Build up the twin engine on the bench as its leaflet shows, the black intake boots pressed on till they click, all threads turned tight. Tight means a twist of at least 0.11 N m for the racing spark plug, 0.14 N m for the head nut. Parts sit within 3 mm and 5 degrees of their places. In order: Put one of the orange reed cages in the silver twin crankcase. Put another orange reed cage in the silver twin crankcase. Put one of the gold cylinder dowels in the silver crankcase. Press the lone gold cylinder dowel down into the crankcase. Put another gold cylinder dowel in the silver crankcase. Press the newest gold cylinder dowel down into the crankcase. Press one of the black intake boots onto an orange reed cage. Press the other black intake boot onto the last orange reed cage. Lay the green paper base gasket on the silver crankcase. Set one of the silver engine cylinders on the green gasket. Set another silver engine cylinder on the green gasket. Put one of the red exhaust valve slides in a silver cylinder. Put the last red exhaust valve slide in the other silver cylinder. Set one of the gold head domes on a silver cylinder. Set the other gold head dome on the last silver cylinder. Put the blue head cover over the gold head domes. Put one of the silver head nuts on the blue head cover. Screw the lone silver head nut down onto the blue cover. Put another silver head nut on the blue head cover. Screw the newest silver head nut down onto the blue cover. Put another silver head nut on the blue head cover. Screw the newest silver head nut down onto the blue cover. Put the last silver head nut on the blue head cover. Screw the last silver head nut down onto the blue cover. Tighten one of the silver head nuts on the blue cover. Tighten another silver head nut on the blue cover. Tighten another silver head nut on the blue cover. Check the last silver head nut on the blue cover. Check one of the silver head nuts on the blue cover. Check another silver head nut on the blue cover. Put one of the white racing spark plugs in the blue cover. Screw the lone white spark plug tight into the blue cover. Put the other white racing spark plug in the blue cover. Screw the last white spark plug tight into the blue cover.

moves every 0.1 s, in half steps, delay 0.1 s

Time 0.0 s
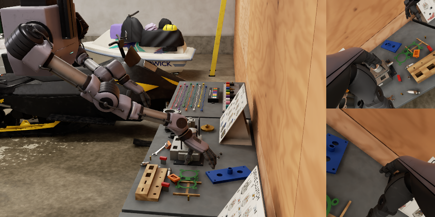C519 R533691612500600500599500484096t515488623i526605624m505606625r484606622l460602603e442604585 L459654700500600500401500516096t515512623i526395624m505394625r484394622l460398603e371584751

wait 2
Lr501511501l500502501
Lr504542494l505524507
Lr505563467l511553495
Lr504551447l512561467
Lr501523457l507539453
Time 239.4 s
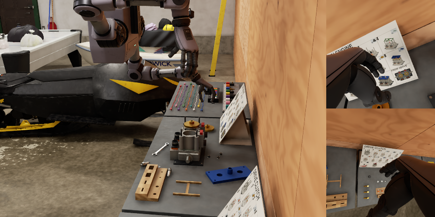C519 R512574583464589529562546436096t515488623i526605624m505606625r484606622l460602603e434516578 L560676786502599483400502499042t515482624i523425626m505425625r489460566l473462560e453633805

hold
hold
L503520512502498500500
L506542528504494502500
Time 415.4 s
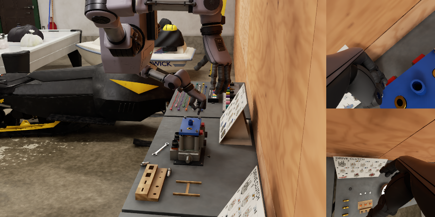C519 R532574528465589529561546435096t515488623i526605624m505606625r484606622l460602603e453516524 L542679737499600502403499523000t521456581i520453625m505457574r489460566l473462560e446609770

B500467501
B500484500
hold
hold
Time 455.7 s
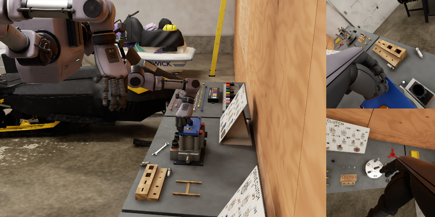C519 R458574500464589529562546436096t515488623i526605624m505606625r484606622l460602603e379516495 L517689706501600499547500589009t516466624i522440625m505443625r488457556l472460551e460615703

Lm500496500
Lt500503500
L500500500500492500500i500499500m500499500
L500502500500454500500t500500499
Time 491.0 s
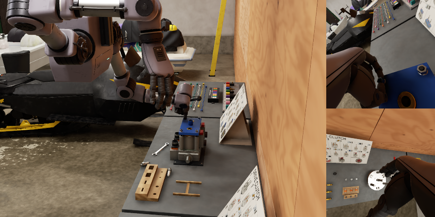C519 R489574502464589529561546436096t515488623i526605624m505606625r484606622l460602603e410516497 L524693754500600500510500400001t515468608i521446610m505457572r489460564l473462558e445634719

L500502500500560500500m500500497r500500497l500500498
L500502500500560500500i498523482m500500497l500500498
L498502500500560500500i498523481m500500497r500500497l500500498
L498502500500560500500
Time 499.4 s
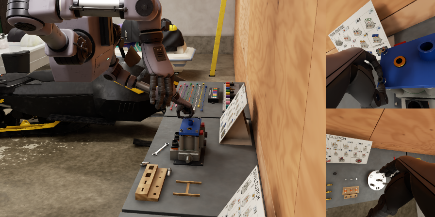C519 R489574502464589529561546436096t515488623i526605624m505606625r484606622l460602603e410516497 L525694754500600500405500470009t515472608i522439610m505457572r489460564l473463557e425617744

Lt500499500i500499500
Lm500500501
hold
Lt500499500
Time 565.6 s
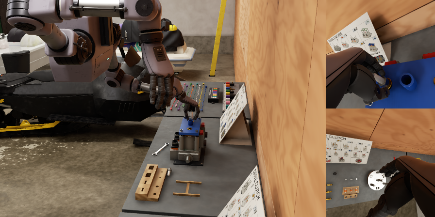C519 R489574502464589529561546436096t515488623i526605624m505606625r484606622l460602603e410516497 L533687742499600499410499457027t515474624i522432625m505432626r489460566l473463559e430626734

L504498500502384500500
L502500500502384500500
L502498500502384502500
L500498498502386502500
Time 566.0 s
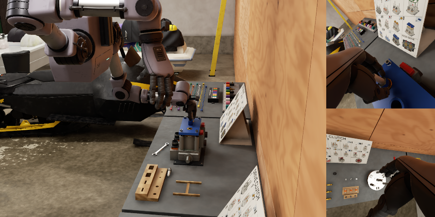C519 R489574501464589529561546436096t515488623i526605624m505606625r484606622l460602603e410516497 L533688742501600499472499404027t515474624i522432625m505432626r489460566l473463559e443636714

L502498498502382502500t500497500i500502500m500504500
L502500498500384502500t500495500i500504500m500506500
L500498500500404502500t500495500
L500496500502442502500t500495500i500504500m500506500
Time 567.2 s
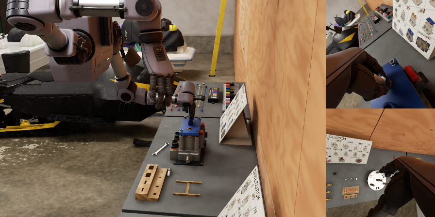C519 R489574501464589529561546436096t515488623i526605624m505606625r484606622l460602603e410516497 L533688741500600500478500402015t514468624i522437625m505439625r489460563l473463557e446637712

L500498500500614498500l500500498
L500500500498614500500r500500497l500500498
L500500500498610500500
L500498500498604498500i499508497r500499497l500499498
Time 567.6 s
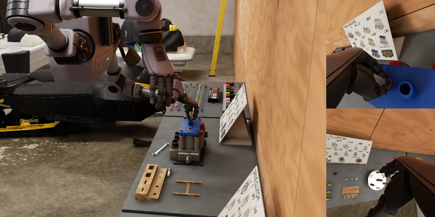C519 R489574502464589529561546436096t515488623i526605624m505606625r484606622l460602603e410516497 L533688742499600501413500450014t514468624i522437626m505440625r489460560l473462554e431628731

L500500500498596498500
L500500500498590500500
L500500502498586502500t503487496r500499499l500499499
L500500502498586502500
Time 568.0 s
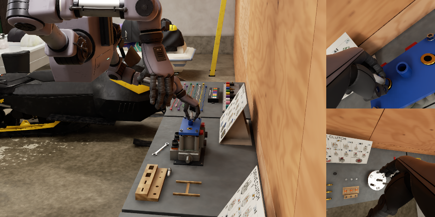C519 R489574502464589529561546436096t515488623i526605624m505606625r484606622l460602603e410516497 L533688742500600501402500520014t514468624i522437625m505440625r488459557l473462552e432615746

L500500500498590500500
L498500500498592500500t501487496m500506497r500499499l500499499
L498498500500600502500
L500500500500608502500t501489497i499507498m500505498
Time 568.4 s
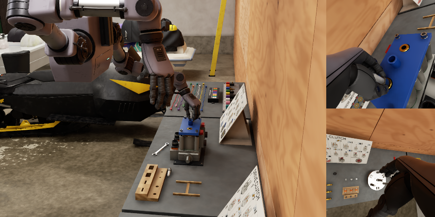C519 R489574502464589529561546436096t515488623i526605624m505606625r484606622l460602603e410516497 L533688742500600501433500575014t515468624i522437625m505441625r488458556l472461551e444611749

L500500500500612500500t501495499i500503499m500502499
L500498500500614502500t501500500i500501500m500501500r500501501l500501501
L498498498500580502500t500501500i500499500m500499500
L498498498500540504500t500501500
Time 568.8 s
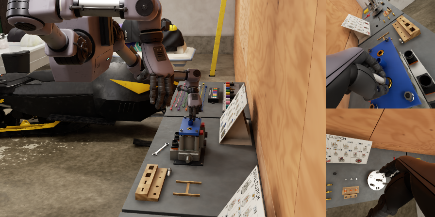C519 R489574502464589529561546436096t515488623i526605624m505606625r484606622l460602603e410516497 L534688742501600500508500600015t515468624i522436625m505439625r488457556l472460551e469615735

L496502502502480504500t500500499i500499500m500498500
L498504502502422502500t500501500i500498500m500497500
L494504504502392500500t500504500i500495500m500494500r500500502l500500501
L498500500500384500500i500496500m500494500r500501505l500501504
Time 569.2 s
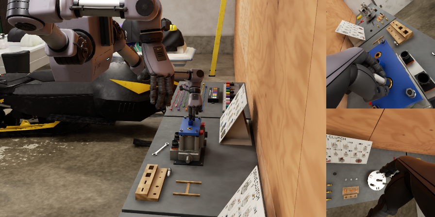C519 R489574502465589529561546436096t515488623i526605624m505606625r484606622l460602603e410516497 L534688742500600501500499600019t515470624i522435625m505438625r488458557l472461552e467615736

L500498496498392498500i500499500m500496500r500502506l500501505
L500500496498398498500r500501505l500501505
L498500498498404498500r500501504l500501504
L500498498500410496500r500500503
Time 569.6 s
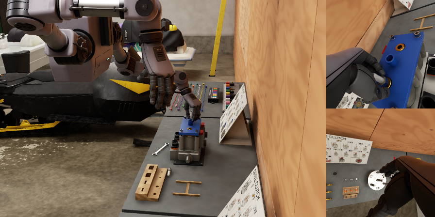C519 R489574502465589529561546436096t515488623i526605624m505606625r484606622l460602603e410516497 L533688742498600501429498570027t515474624i522432625m505432625r489460563l473462557e443611749

L502498496500414496500
L502498494500414496500
L502498496500410496500
L500500498500404498500
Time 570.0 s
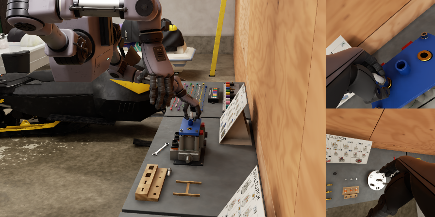C519 R489574502465589529561546436096t515488623i526605624m505606625r484606622l460602603e410516497 L533688742499600500401499514027t515474624i522432625m505432625r489460566l473463559e432616745

L502500498500396498500
L504498498502388498500
L502498498502386498500
L502498498502384500500
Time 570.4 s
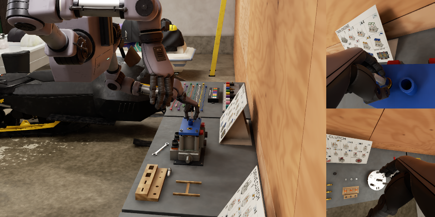C519 R489574502464589529561546436096t515488623i526605624m505606625r484606622l460602603e410516497 L533688742499600499418499443027t515474624i522432625m505432625r489460566l473463559e431629730

L502498500502384500500
L502498498502384500500
L502498498502386502500
L502498498502384502500t500497500i500502500m500503500
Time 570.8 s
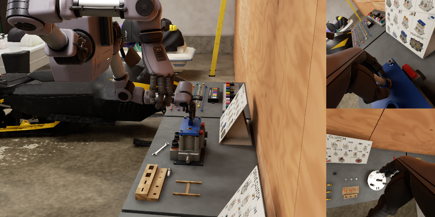C519 R489574501464589529561546436096t515488623i526605624m505606625r484606622l460602603e410516497 L533688742500600499488499401027t515474624i522432625m505432625r489460566l473463559e447637712

L504498500502386502500t500495500i500505500m500505500
L500498500502396502500t500495500m500505500
L500496500502434502500t500495500i500505500m500506500
L498498500502468500500t500495500i500500499m500506500
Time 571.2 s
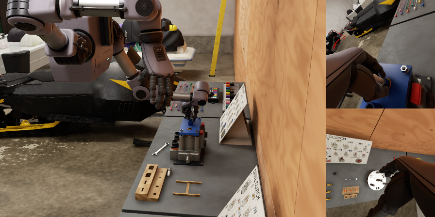C519 R489574502465589529561546436096t515488623i526605624m505606625r484606622l460602603e410516497 L533688741500600499563499422019t515470625i522436625m505436626r489460566l473463559e469632705

L498500500500490500500t500498499i500501499m500501499
Lt501493498i500504499m500502498r500500499
Lt501489497i500506499m500503498r500500497l500500498
hold
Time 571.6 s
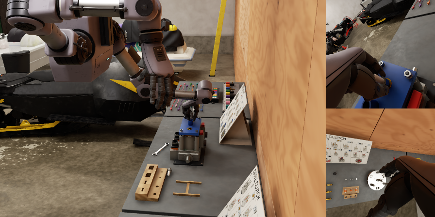C519 R489574502464589529561546436096t515488623i526605624m505606625r484606622l460602603e410516497 L533688741500600500574500432017t515469625i522436625m505438625r489460566l473463559e473630705

L500500502500514500500r500500497l500500497
L500500502500556500500r500500497
L500500502500594500500t501489497i500506499l500500498
L500500500502612500500t502488496m500504498r500500497l500500498
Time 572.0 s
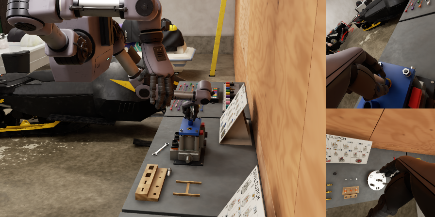C519 R489574501465589529561546436096t515488623i526605624m505606625r484606622l460602603e410516497 L533688741500600499561500421015t515469624i522437625m505439625r489460562l473463556e469632705

L500500502502616498500t502486496i499507498m500505498r500499497l500500498
L500500502500612498500l500499498
L500500502500614498500r500499498l500499498
L500500502500614498500r500499498l500499498
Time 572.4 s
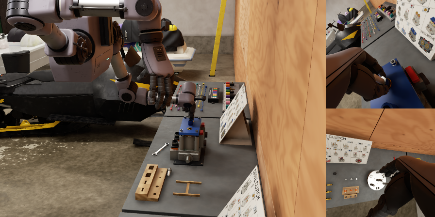C519 R489574501464589529561546436096t515488623i526605624m505606625r484606622l460602603e410516497 L533688741499600500483500401014t515468624i522438625m505440625r488459558l473463554e447637711

L500500500498614500500t502485495
L500500500498614500500
L500500500498612498500i499508498r500499499l500499499
L500498500498606498500
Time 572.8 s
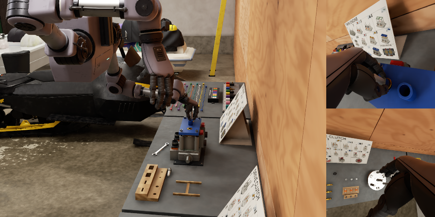C519 R489574502464589529561546436096t515488623i526605624m505606625r484606622l460602603e410516497 L533688742499600501416499446014t515468624i522437625m505440625r488458556l473462552e431629730

L500498500498600498500
L500500500498592500500
L500500500498586500500
L500500500498586500500
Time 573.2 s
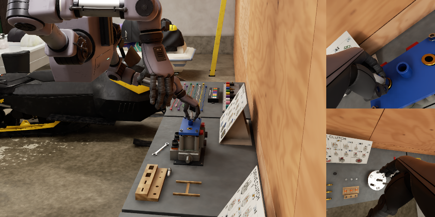C519 R489574502464589529561546436096t515488623i526605624m505606625r484606622l460602603e410516497 L533688742500600501401500517014t515467624i522437626m505440625r488457555l472461551e432616746

L500500500498586502500
L500500500498590502500
L500500500500598500500
L500500500500606500500t502488496l500499500
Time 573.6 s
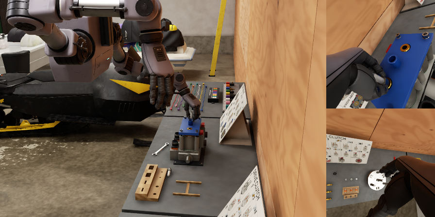C519 R489574502464589529561546436096t515488623i526605624m505606625r484606622l460602603e410516497 L533688742500600501431499573014t515467624i522437626m505440625r488457555l472461551e444611749

L500500500500612502500t501494499i500504499m500502500
L500500500500614502500t500501500i500501500m500501500l500501500
L498498498500590504500i500499500m500499500l500501500
L498500496500550504500t500501500
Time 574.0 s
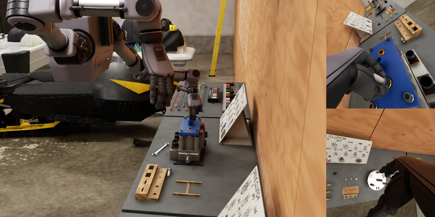C519 R489574501464589529561546436096t515488623i526605624m505606625r484606622l460602603e410516497 L534688742502600499512501599016t516469624i522436626m505439625r488457555l472461551e472615733

L498502500502492504500i500499500m500498500
L498502502504432502500t500501500i500498500m500498500
L494502502502396502500t499504500i500496500m500494500r500500501l500500501
L496500498498386500500r500501505l500501504
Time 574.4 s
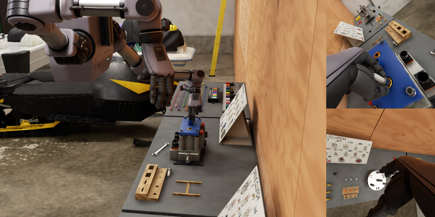C519 R489574501465589529561546436096t515488623i526605624m505606625r484606622l460602603e410516497 L534688742500600501503499600018t515470624i522434626m505438625r488457555l472461551e468615735

L500498498498390500500t500503500m500495500l500501505
L500500498498396498500m500498500r500501505l500501505
L500500498498402498500i500500499r500501505l500501504
L498500496498408498500r500501505l500500503
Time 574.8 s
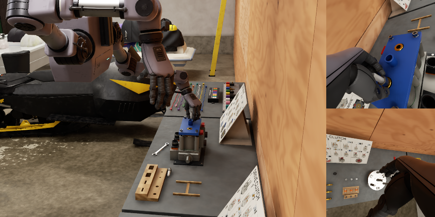C519 R489574502465589529561546436096t515488623i526605624m505606625r484606622l460602603e410516497 L533688742499600501431498573027t515474624i522431626m505432625r488458560l473462556e444611748

L500498496500412496500r500501504l500500502
L502498496500414496500
L502498496500412496500
L502500498502406498500
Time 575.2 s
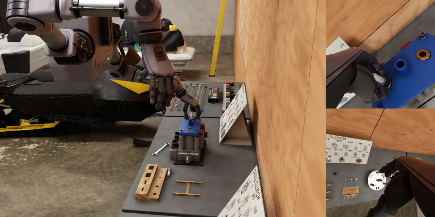C519 R489574502465589529561546436096t515488623i526605624m505606625r484606622l460602603e410516497 L533688742499600500401499516027t515474624i522432625m505432625r489460566l473462559e432615746

L502500498502396500500
L502500498502388498500
L502500498502386498500
L502500498502384500500
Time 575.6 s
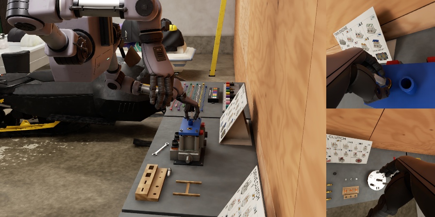C519 R489574502464589529561546436096t515488623i526605624m505606625r484606622l460602603e410516497 L533688742499600499416499446027t515474624i522432625m505432625r489460566l473462559e431629730

L504498500502384500500
L502498500502384500500
L500498498502384500500
L502498498502382502500t500498500m500501500
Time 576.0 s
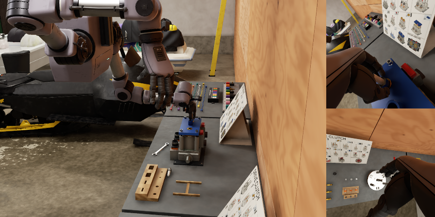C519 R489574501464589529561546436096t515488623i526605624m505606625r484606622l460602603e410516497 L533688742500600499483499402027t515474624i522432625m505432625r489460566l473462559e446637712

L502498498502384502500t500495500i500503500m500505500
L502498500502390502500
L500496500502426502500t500495500i500503500m500505500
L500496500t500501500i500503500m500505500
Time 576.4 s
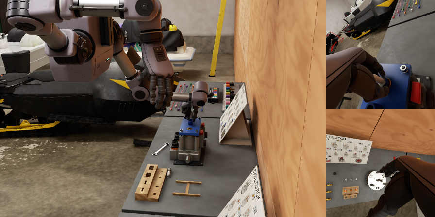C519 R489574502464589529561546436096t515488623i526605624m505606625r484606622l460602603e410516497 L533688741500600500566500425020t515470625i522434625m505436625r489460566l473462559e472631704

L498500500500532500500t500501500i500503501m500501500
L500502500500586500500i500503501m500499500
L498502500500610500500i500505500
L498500500500614500500i499507500
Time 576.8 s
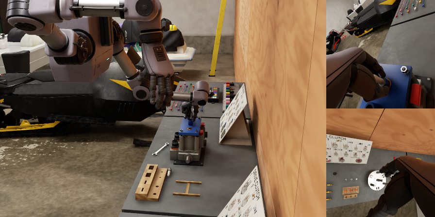C519 R489574502464589529561546436096t515488623i526605624m505606625r484606622l460602603e410516497 L533688742500600500548500412019t515471625i522437626m505437625r489460566l473462559e465634705

L498498500500614500500t500496499i500503499m500502499
L500498500500614498500t500490497i500504498m500505498r500500499l500500499
L502500498500614498500t501485496i499507497m500507498r500500497l500500497
L502500500500616498500t501485496i499509497m500506498
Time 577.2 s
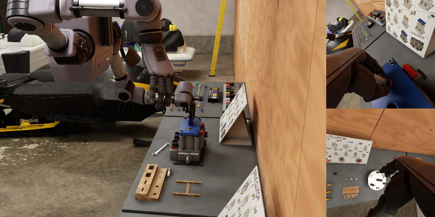C519 R489574502464589529561546436096t515488623i526605624m505606625r484606622l460602603e410516497 L533688742499600500467500405016t515470624i522438626m505438625r489460566l473462559e443636714

L500498500498614498500t502487496r500500497
L500498500498612498500i499510497r500500497l500500498
L500498500498606498500l500500498
L500498498498598498500r500500497l500500498
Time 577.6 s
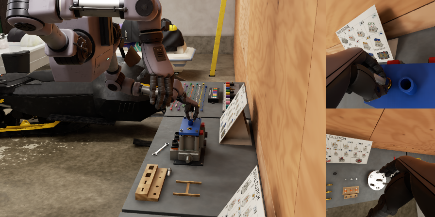C519 R489574502464589529561546436096t515488623i526605624m505606625r484606622l460602603e410516497 L533688742499600501408499462013t515468624i522438626m505441624r489460562l473462556e430626734

L502498498498592498500t502488497r500499497l500499498
L500498500498588500500
L500498500498586500500r500499497l500499498
L500500498498586502500
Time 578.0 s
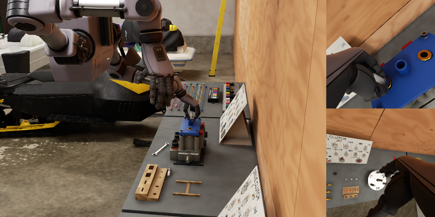C519 R489574502464589529561546436096t515488623i526605624m505606625r484606622l460602603e410516497 L533688742500600501404499529013t515468624i522438626m505441624r488459558l473462553e433614747

L500498498498590502500
L500498498498598500500r500499499l500499499
L498500500498606500500
L498500500500614500500t501493498i499506498m500502499
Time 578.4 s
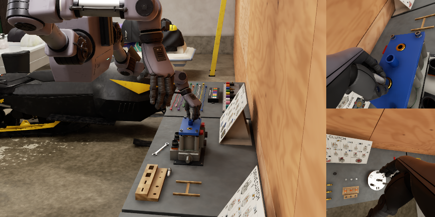C519 R489574502464589529561546436096t515488623i526605624m505606625r484606622l460602603e410516497 L533688742500600501442499581013t515468624i522437626m505441624r488458556l473461552e447612747

L498500500502614500500t500499500i500501500m500501500r500501500l500501501
L498498498500596502500t500501500i500499500m500499500
L498498498500558504500t500501500
L498500498502524504500t500501500i500499500m500498500
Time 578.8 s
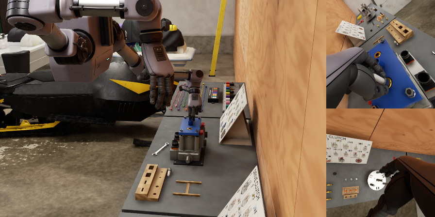C519 R489574502464589529561546436096t515488623i526605624m505606625r484606622l460602603e410516497 L534688742501600499517501599016t515469625i522436626m505440624r488458556l473461552e472615733

L496502500502508502500
Lt500503500i500495500m500495500
Lt500504499m500493500r500501505l500501503
Lt500504499i500497499l500501505
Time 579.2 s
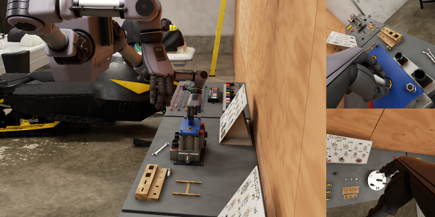C519 R489574502464589529561546436096t515488623i526605624m505606625r484606622l460602603e410516497 L533688741500600499528501596020t515472625i522435626m505438624r488459556l473461552e476615730

Lt500502500m500496501r500501506l500501505
Lm500498501r500500506l500500504
L498504500t500499500
Lr500500503
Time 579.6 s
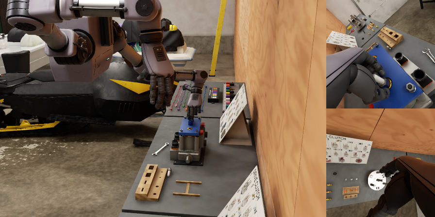C519 R489574502465589529561546436096t515488623i526605624m505606625r484606622l460602603e410516497 L533687741500600499527501596027t515475624i522432625m505433625r489460563l473463558e476614730

hold
hold
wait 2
L500504502502454500500
L500504502502406500500
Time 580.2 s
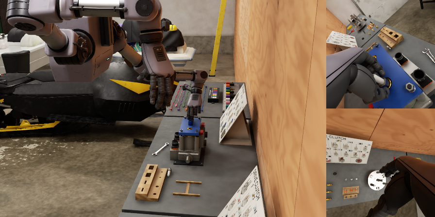C519 R489574502464589529561546436096t515488623i526605624m505606625r484606622l460602603e410516497 L533688742500600499527501596026t515474624i522432625m505433625r489460566l473462559e476614730

L494502502500386500500
L498498498500386498500
L500498496498394498500
L500498498498400498500
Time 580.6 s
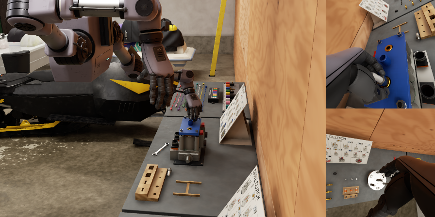C519 R489574502465589529561546436096t515488623i526605624m505606625r484606622l460602603e410516497 L533689742499600502455498589027t515474624i522432625m505432625r489460566l473462559e452614745

L502498498498406498500
L500498496500410496500
L500498496500414496500
L502498496500414496500
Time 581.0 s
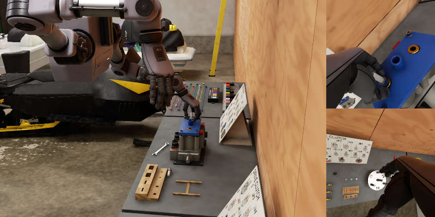C519 R489574502465589529561546436096t515488623i526605624m505606625r484606622l460602603e410516497 L533688742498600500408498540027t515474624i522432625m505432625r489460566l473462559e436612749

L504498498500412496500
L502500498502406498500
L502498498502396500500
L502498498502386500500
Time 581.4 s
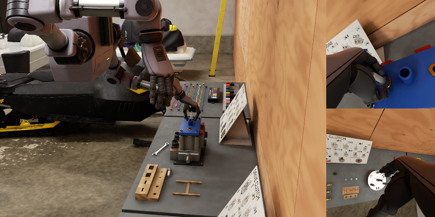C519 R489574502464589529561546436096t515488623i526605624m505606625r484606622l460602603e410516497 L533688742499600499403499476027t515474624i522432625m505432625r489460566l473462559e429623738

L504498500502382500500
L504500500502384500500
L502498500502384500500
L502498498502386502500
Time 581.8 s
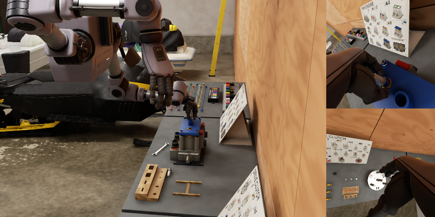C519 R489574502464589529561546436096t515488623i526605624m505606625r484606622l460602603e410516497 L533688742500600499452499412027t515474624i522432625m505432625r489460566l473462559e439635718

L502498500502384502500
L502498500502386502500t500498500i500503500m500503500
L500498500502384502500t500496500i500504500m500504500
L502496498502404502500i500504500m500505500
